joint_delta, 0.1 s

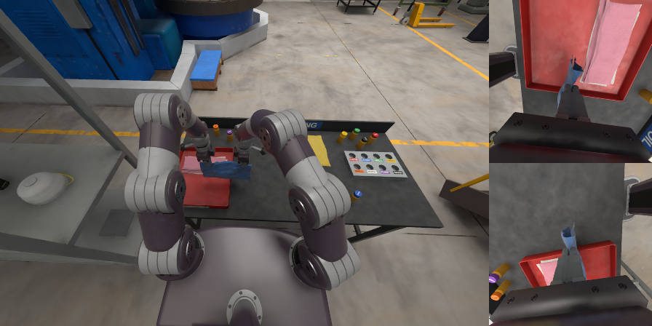R joints -28 40 18 81 0 41 -61, 470 29 210, 0 0 -100, -100 2 0, 2. L joints 2 36 13 99 0 33 -94, 471 208 208, -1 0 -100, 100 -2 -1, 2. Torso joints 814. Base. Camera 15 7 879, 57 2 -82, 5 -100 0

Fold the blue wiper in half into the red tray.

R502497501503502497496498 L497499500501498500505499 B498544498
